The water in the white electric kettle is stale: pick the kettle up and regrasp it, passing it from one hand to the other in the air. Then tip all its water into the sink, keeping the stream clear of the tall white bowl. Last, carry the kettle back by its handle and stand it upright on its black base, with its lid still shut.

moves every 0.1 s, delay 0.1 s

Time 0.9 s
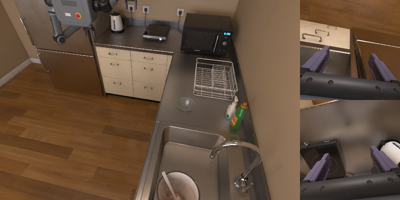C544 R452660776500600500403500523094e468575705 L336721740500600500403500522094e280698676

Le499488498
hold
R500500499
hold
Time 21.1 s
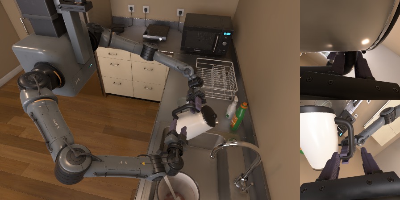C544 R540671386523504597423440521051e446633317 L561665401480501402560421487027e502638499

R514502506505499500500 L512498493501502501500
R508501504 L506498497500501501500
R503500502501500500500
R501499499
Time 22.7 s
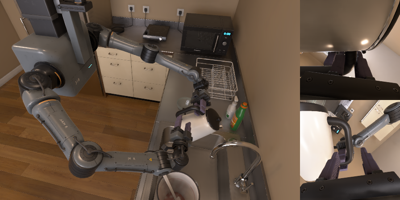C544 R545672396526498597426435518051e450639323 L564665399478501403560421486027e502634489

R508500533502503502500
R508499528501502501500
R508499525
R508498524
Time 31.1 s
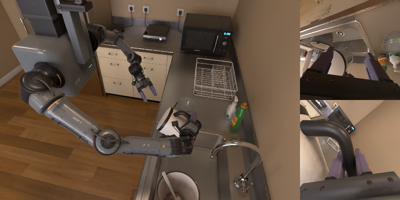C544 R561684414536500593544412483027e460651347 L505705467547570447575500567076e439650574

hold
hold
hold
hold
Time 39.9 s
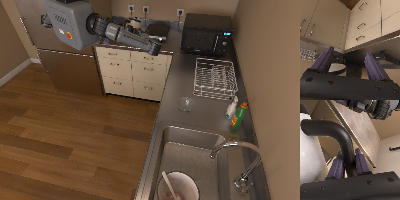C544 R436661651424501566440459431027e508646531 L402705663569570519473500596076e277650652

B503499505
B508495512
R501497501503500499500 B515492522
R501497502 B521490531
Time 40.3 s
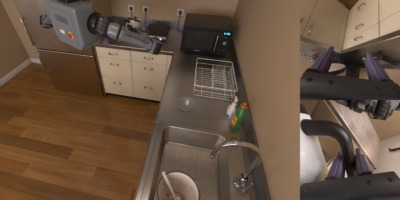C544 R436661655422500562443459429027e512646536 L402705666567570522469500595076e277650650

B526487538
B531484546
B536482553
B541481560
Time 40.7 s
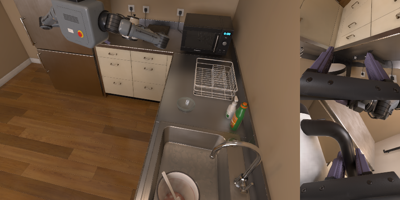C544 R436661668415500552453458422027e527646562 L400705674564570531457500590076e279650642

B545479565
B548477570
B550476574
R500498501503500499500 B552476577
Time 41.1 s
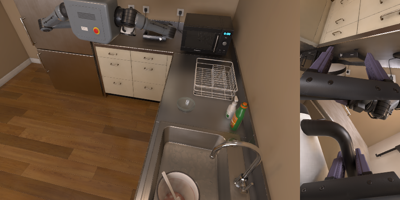C544 R432661689405500533470459414027e543646605 L395705688556570544439500579076e284650630

B554475579
B555475580
B555475581
R500498501502500499500 B554475579
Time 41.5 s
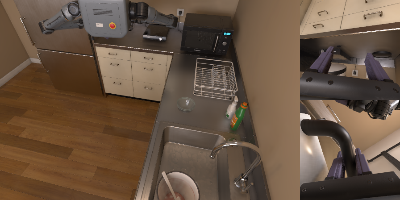C544 R421661711400500508493459409027e549646657 L386705701544570556421500562076e292650618

B553475577
B551476575
B548477571
B545479566
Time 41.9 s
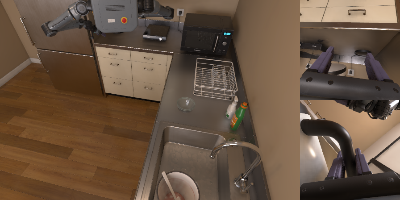C544 R406661729401500485514459410027e544646706 L374705711530570565409500542076e302650609

B541480560
R500498500503500499500 B537482554
B532484547
R500498500502501500500 B526487539
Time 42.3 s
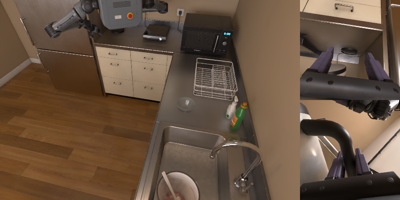C544 R393661740405501468529459413027e532645741 L364705718518570569403500526076e311650604

B521489532
R500499499502500501500 B515492523
B509495514
hold
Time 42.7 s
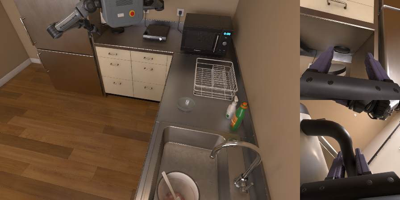C544 R386661744408501461535459416027e526646755 L360705719513570570402500518076e315650602

R500499500502500502500
hold
hold
hold
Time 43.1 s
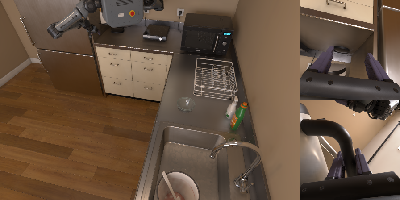C544 R386661744408500461535459416027e526646755 L360705719513570570402500518076e315650602

R499502507503502501500
R499506514504504501500
R498510522506506501500
R498513529507508501500
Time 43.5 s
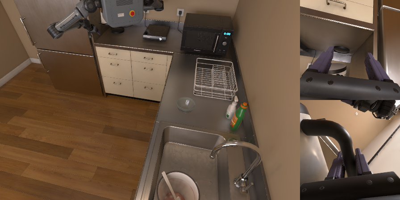C544 R386665751405501468529463412027e525647755 L360705719513570570402500518076e315650602

R497517536507511501500
R497520540508512500500
R497521542508512500500
R497521544508513501500e493506500
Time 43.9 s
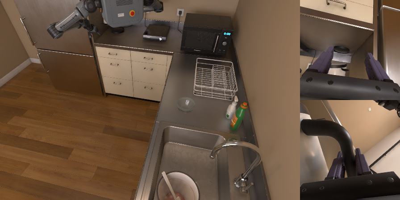C544 R385673766402503483515470406027e524650754 L360705719513570570402500518076e315650602

R497521544509513501500
R497520543509513500500
R498520543508513500500
R498521543508513500500
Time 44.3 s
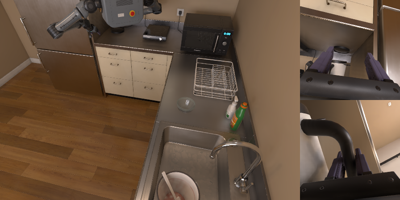C544 R384684785400503503497479402027e519655753 L360705719513570570402500518076e315650602

R497521543509513500500
R497521542509512500500
R496522540508512499500
R495524536508511499500e474509498
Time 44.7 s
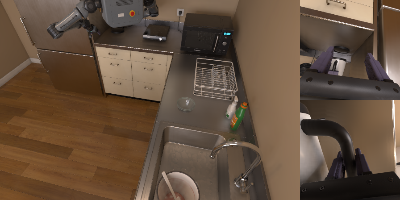C544 R383694804402501521479488403027e510661751 L360705719513570570402500518076e315650602

R494525528507508499500e472509497
R493523521506506499500
R493523515505504499500
R492522511505503499500
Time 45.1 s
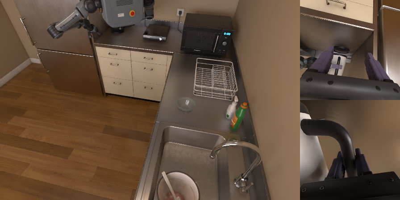C544 R380707814405499530470494405027e497666749 L360705719513570570402500518076e315650602

R493518508
R495512505503502498500
R498505503
R499500502
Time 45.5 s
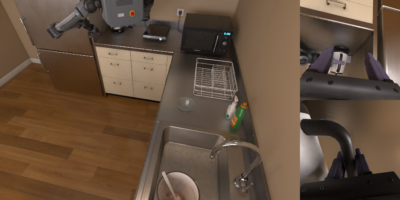C544 R378712815405500532468495405027e489669746 L360705719513570570402500518076e315650602

hold
R499497501
R499498501
R499502502503499498500
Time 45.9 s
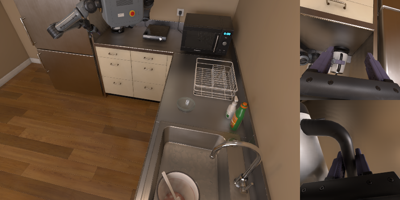C544 R378712815405500532468495405027e489668746 L360705719513570570402500518076e315650602

R498505504503500497500
R498506504503500497500
R498506502
R499506502
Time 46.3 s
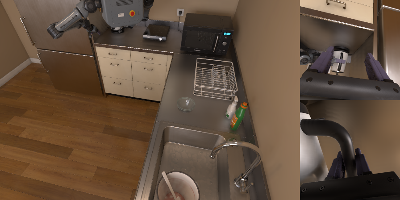C544 R377715816405502531469496405027e485668746 L360705719513570570402500518076e315650602

R500505501503501498500
R500504501
R500504502
hold
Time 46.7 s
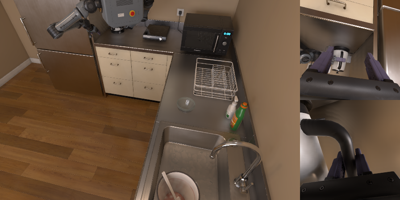C544 R377718816405503532468496405027e483669745 L360705719513570570402500518076e315650602

R499499501
hold
hold
hold
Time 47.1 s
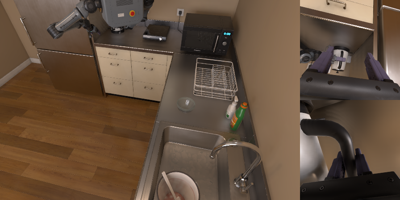C544 R377719816405503532468496405027e483669744 L360705719513570570402500518076e315650602

hold
hold
hold
hold
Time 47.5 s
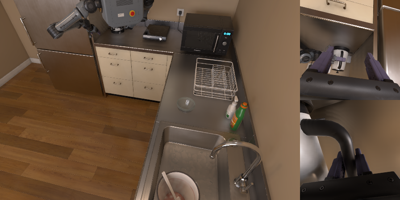C544 R377719816405503532468496405027e483669744 L360705719513570570402500518076e315650602

R500500501500500500524
hold
hold
R500500501
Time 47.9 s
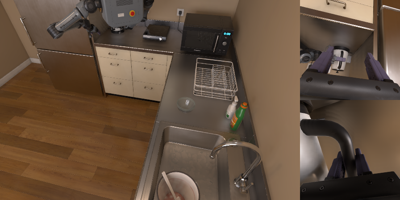C544 R377718817405502532468495405040e482669744 L360705719513570570402500518076e315650602

hold
hold
R506501498
R515500495
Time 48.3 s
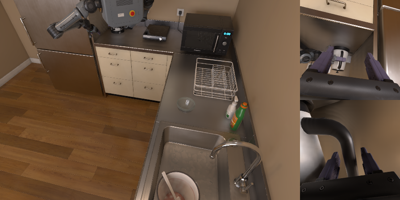C544 R378718817405502532468496405051e484669745 L360705719513570570402500518076e315650602

R525500491
R531499489
R534497488
R537495488e544493501
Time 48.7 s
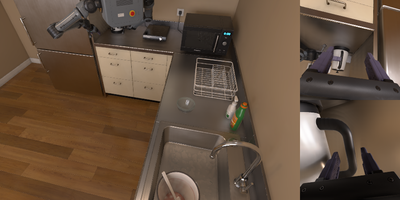C544 R391717812405503532468496406051e502670745 L360705719513570570402500518076e315650602

R540493487
R542490486
R538491487
R529492490
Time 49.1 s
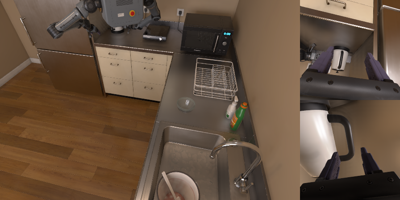C544 R410713806405503532467496406051e522665744 L360705719513570570402500518076e315650602

R517495494
R506497498
hold
R499500500
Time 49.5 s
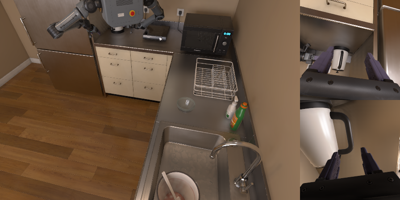C544 R413712805405503532468496405051e527663743 L360705719513570570402500518076e315650602

hold
hold
hold
R501501499
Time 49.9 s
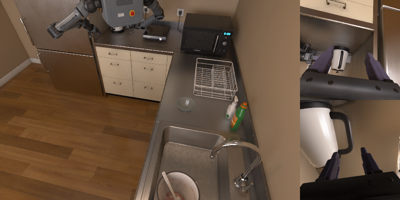C544 R413712805405503532468496405051e527664743 L360705719513570570402500518076e315650602

hold
hold
hold
hold
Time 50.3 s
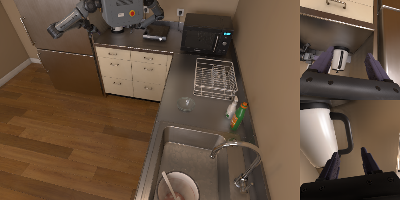C544 R413713805405503532468496405051e527664743 L360705719513570570402500518076e315650602

hold
hold
hold
hold
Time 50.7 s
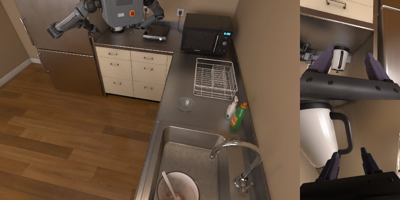C544 R413713805405503532468496405051e527664743 L360705719513570570402500518076e315650602

hold
hold
hold
hold
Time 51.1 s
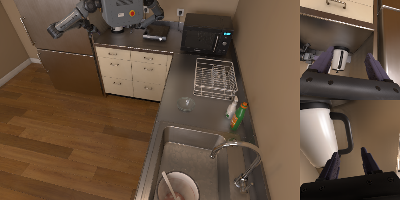C544 R413713805405503532468496405051e527664743 L360705719513570570402500518076e315650602

hold
hold
hold
hold
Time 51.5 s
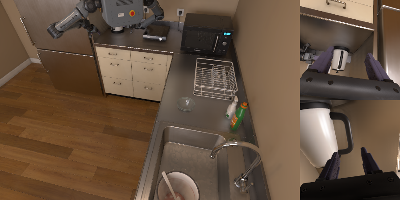C544 R413713805405503532468496405051e527664743 L360705719513570570402500518076e315650602

done
